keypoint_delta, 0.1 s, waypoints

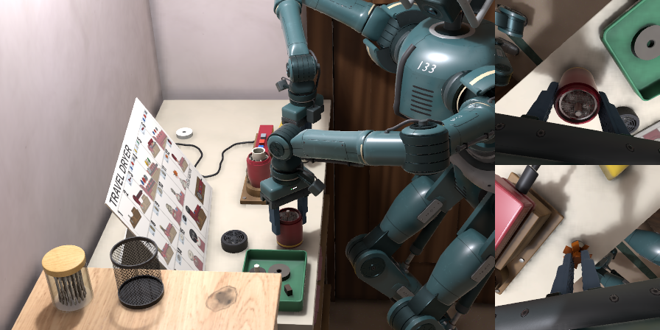R 74 1022 1710, 0 100 1, 67 0 74, 13. L 22 1029 1386, -1 100 1, -86 0 -52, 57. Base. Camera 1077, -4 53 85, 100 7 0

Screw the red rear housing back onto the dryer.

R498465498504500504498500496 L500499500508501505492501495
